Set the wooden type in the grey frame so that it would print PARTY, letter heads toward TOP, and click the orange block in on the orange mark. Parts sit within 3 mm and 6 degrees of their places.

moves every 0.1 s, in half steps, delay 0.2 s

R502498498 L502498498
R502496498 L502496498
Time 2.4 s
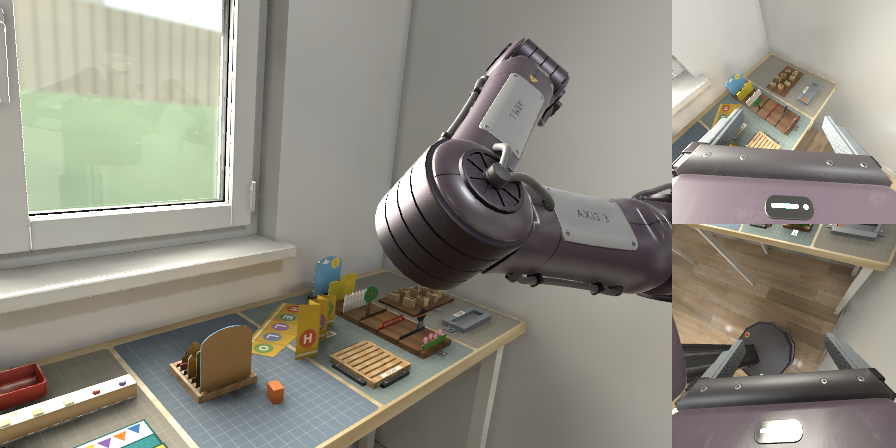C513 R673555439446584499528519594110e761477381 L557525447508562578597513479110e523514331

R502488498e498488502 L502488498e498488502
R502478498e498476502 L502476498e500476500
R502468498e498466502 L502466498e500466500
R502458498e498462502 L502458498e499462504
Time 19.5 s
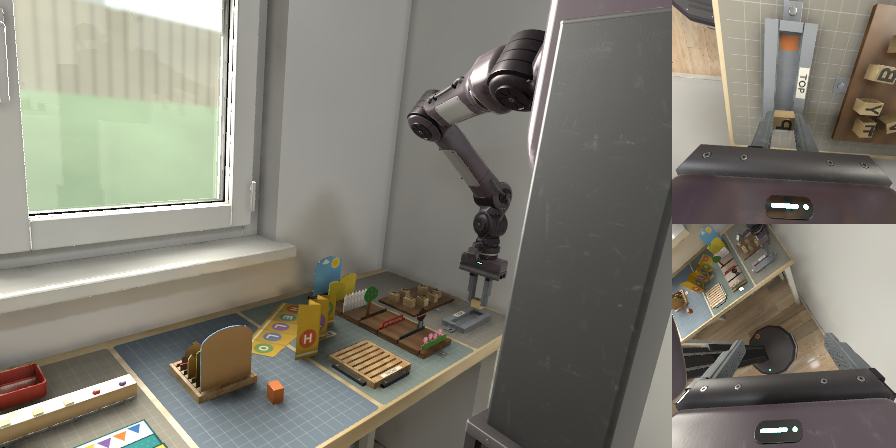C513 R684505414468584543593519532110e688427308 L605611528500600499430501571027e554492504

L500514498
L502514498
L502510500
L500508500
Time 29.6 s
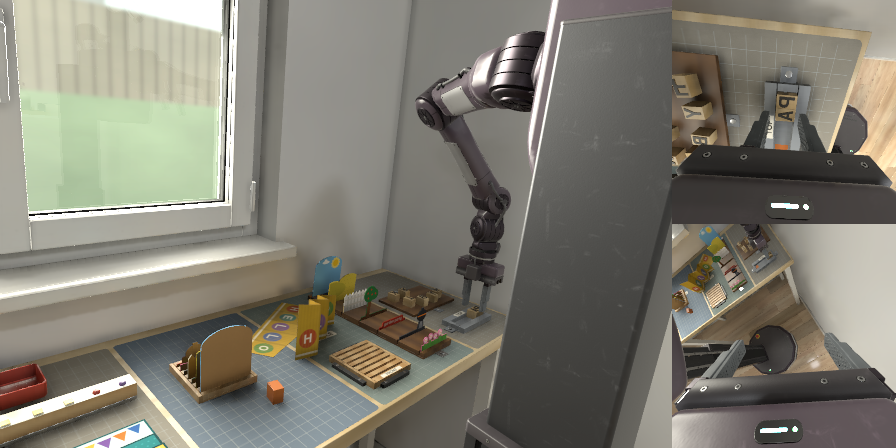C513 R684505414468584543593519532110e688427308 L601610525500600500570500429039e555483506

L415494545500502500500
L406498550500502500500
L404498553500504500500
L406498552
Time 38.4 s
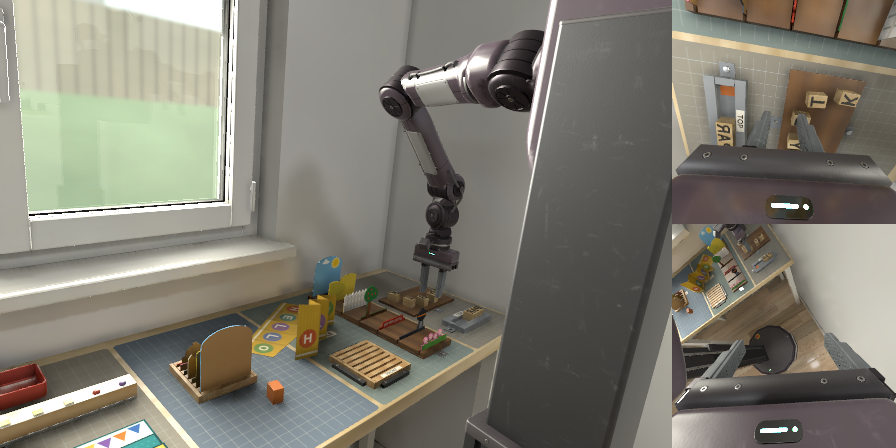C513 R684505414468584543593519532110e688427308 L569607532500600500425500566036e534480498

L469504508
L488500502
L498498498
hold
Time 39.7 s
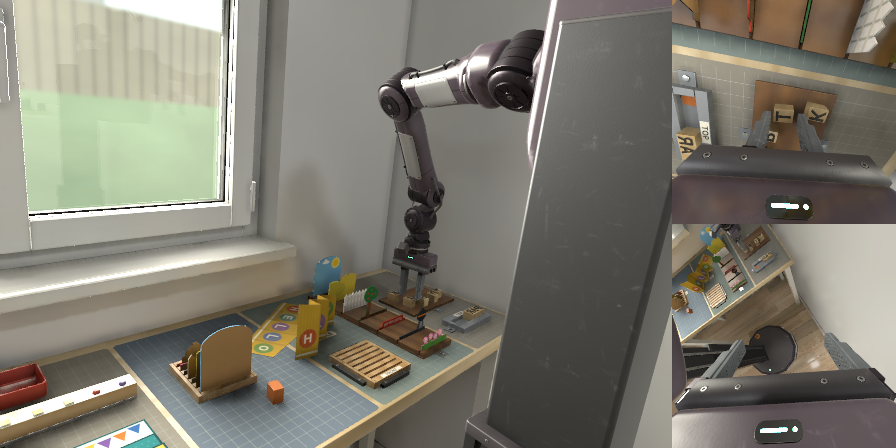C513 R684505414468584543593519532110e688427308 L561614535500600500424500565036e536483499

hold
L500498498
L500498498500500500480
hold
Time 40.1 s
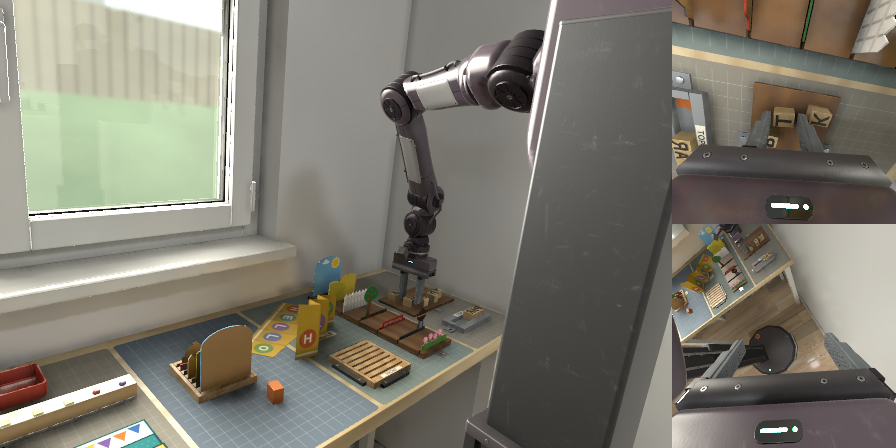C513 R684505414468584543593519532110e688427308 L561615535500600500424500565036e537484499

hold
hold
hold
hold
hold
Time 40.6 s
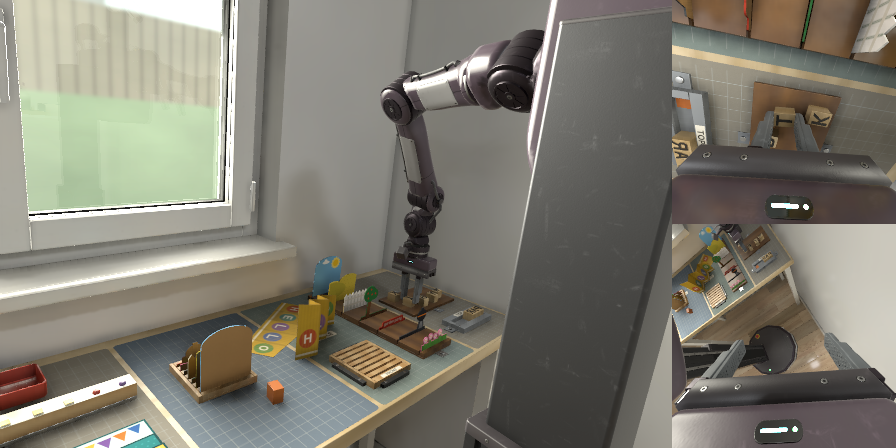C513 R684505414468584543593519532110e688427308 L561615535500600500424500565027e537484499

hold
L500486498
L500474498
L502460498500502500500
L503452495500508500500
L511466492500530500500
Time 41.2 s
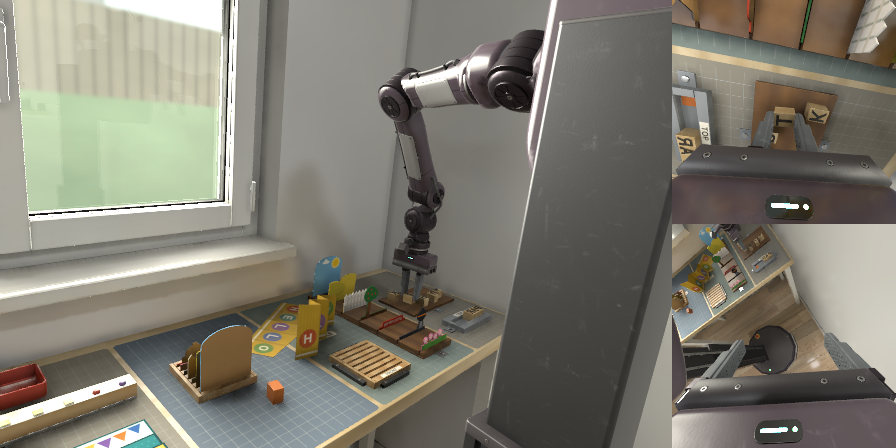C513 R684505414468584543593519532110e688427308 L561610535500600500424500565027e534481498

L520486488500556500500
L529498482500578500500
L533500482500592500500
L535498479500596500500
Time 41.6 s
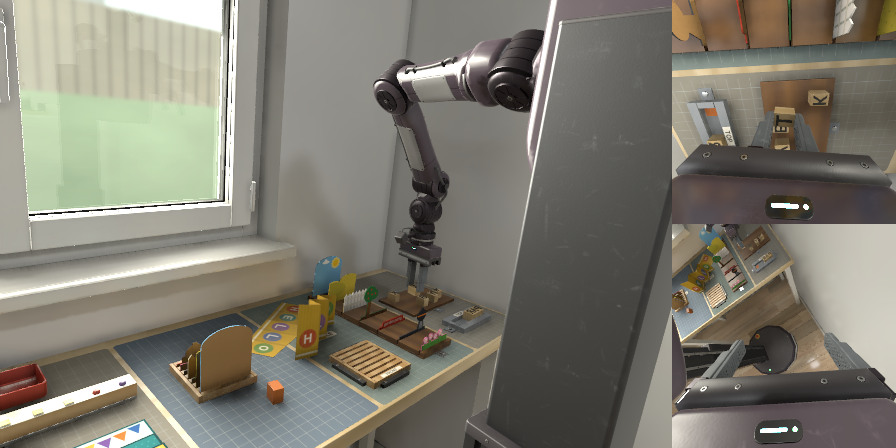C513 R684505414468584543593519532110e688427308 L565606533500600500455500589027e533479497

L535498479500596500500
L535498479500596500500
L533498480500596500500
L535498479500598500500
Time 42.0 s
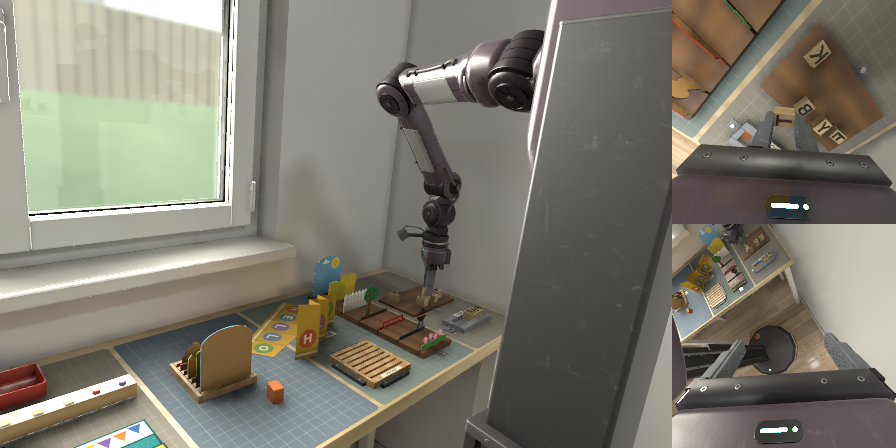C513 R684505414468584543593519532110e688427308 L573606529499600500527500596027e534480498

L535498479500598500500e514504510
L535498479500596500500e518502511
L535498481500596498500
L533498480500596500500
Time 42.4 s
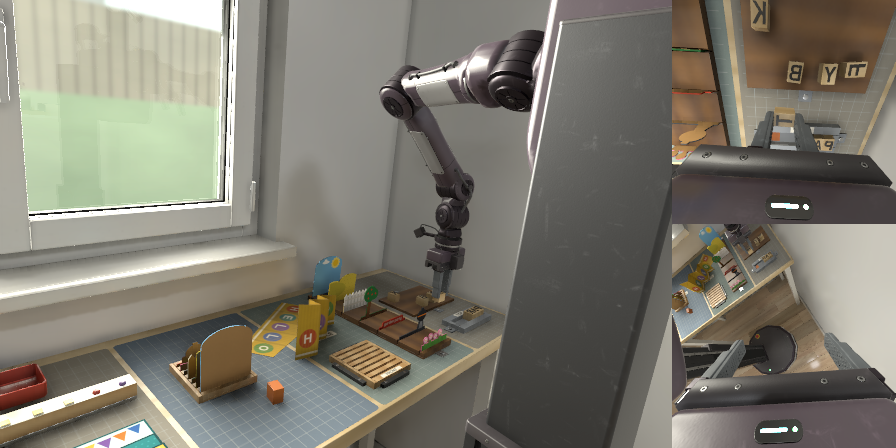C513 R684505414468584543593519532110e688427308 L581606525500600500585500553027e537481499

L533498480500596500500
L535498479500598500500
L533500480500596500500
L531506480500590500500
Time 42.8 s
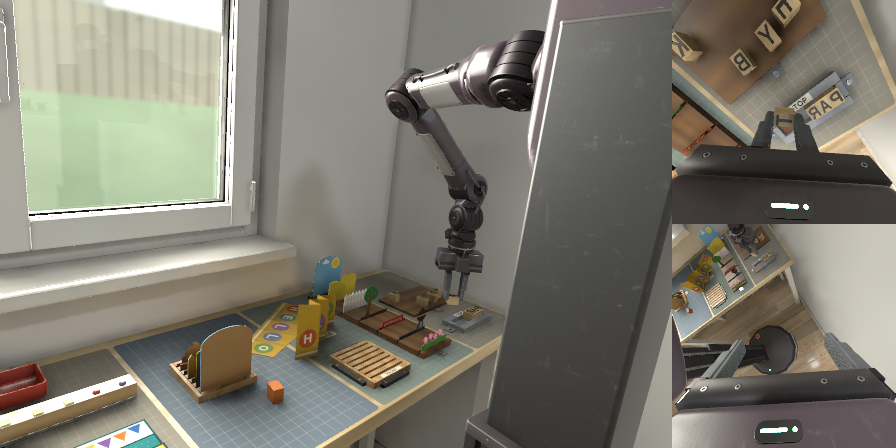C513 R684505414468584543593519532110e688427308 L588606521500600500598500481027e540482501

L527512483500578500500
L518512488500550500500
L507508495500524500500e513502506
L501504496e509498504
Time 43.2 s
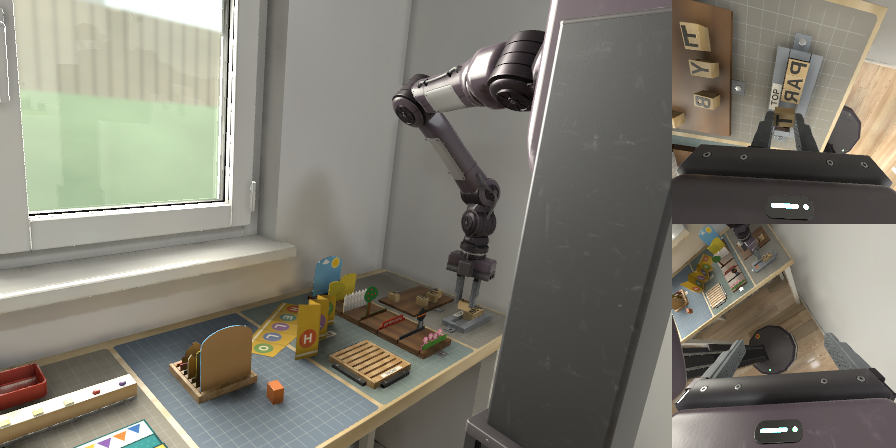C513 R684505414468584543593519532110e688427308 L594608518499600500573501432027e545485502

Le507500503
hold
hold
L502506498500502500500
L502516498
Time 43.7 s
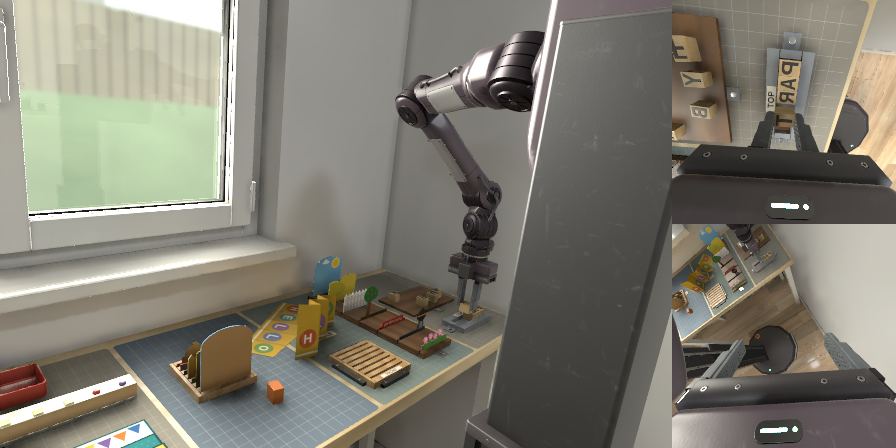C513 R684505414468584543593519532110e688427308 L594609517499600500570500429027e546484503

L502518498
L500516498
L500516498
L500514498
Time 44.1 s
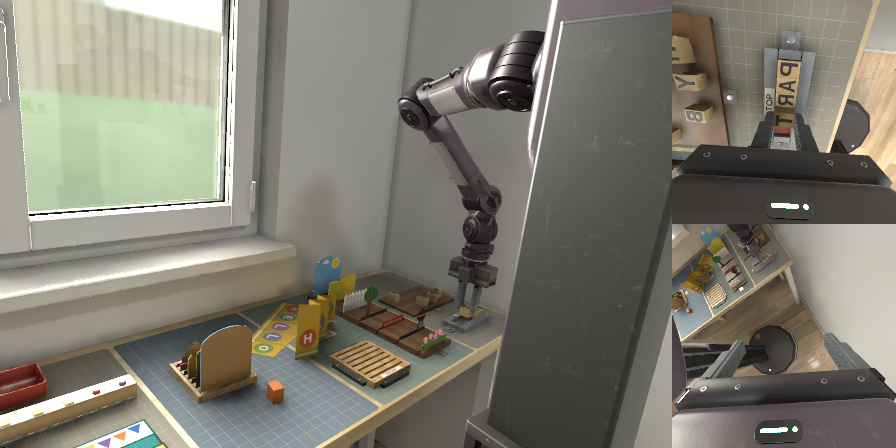C513 R684505414468584543593519532110e688427308 L595613517499600500570500428027e548486503

L502510500
L502508502
hold
hold
